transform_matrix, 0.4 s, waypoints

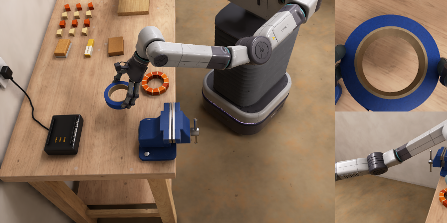R 460 -166 330, 23 97 -7, 96 -24 -12, 126, tips 0 -75 146, 12 74 147, -12 74 147. L 879 8 98, 57 -22 -79, -34 -94 2, 102, tips 0 60 146, 12 -59 147, -12 -60 147. Camera 1191 671 978, -34 -45 -82, -71 70 -8
right matrix: 0.133 0.964 0.229 0.460 0.039 -0.236 0.971 -0.166 0.990 -0.120 -0.069 0.330; gripper: 0.126; thumb: 0.000 -0.075 0.146; index: 0.012 0.074 0.147; middle: -0.012 0.074 0.147
left matrix: 0.746 -0.340 0.573 0.879 -0.259 -0.940 -0.221 0.008 0.614 0.017 -0.789 0.098; gripper: 0.102; thumb: 0.000 0.060 0.146; index: 0.012 -0.059 0.147; middle: -0.012 -0.060 0.147

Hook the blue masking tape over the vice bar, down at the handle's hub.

right matrix: 0.133 0.964 0.230 0.460 0.040 -0.237 0.971 -0.165 0.990 -0.120 -0.070 0.330
left matrix: 0.579 -0.366 0.729 0.811 -0.097 -0.918 -0.384 0.127 0.810 0.152 -0.567 0.193; gripper: 0.087; thumb: 0.000 0.033 0.146; index: 0.012 -0.038 0.148; middle: -0.012 -0.038 0.148
